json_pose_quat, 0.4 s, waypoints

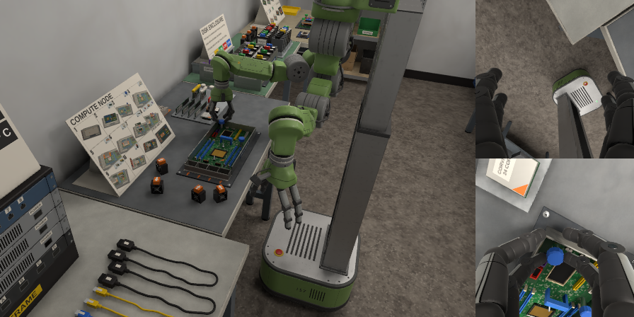R 497 13 57, 0 0 -100, -87 -50 0, 19, tips 18 -18 147, 18 18 146, -18 19 147, -18 -19 147. L 115 607 179, 0 0 -100, 81 -58 0, 126, tips 18 74 147, 18 -74 147, -18 -74 147, -18 74 147. Base. Camera -8 1360 863, 24 -78 -58, -94 -33 4
{"right": {"position": [0.497, 0.013, 0.057], "rotation": [0.002, -0.865, 0.502, 0.001], "gripper": 0.019, "thumb": [0.018, -0.018, 0.147], "index": [0.018, 0.018, 0.146], "middle": [-0.018, 0.019, 0.147], "ring": [-0.018, -0.019, 0.147]}, "left": {"position": [0.115, 0.607, 0.179], "rotation": [0.002, 0.889, 0.457, 0.000], "gripper": 0.126, "thumb": [0.018, 0.074, 0.147], "index": [0.018, -0.074, 0.147], "middle": [-0.018, -0.074, 0.147], "ring": [-0.018, 0.074, 0.147]}, "base": [0.000, 0.000, 0.000]}

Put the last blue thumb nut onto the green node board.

{"right": {"position": [0.497, 0.013, 0.056], "rotation": [0.002, -0.865, 0.501, 0.001], "gripper": 0.031, "thumb": [0.018, -0.024, 0.147], "index": [0.018, 0.024, 0.146], "middle": [-0.018, 0.018, 0.144], "ring": [-0.018, -0.016, 0.144]}}
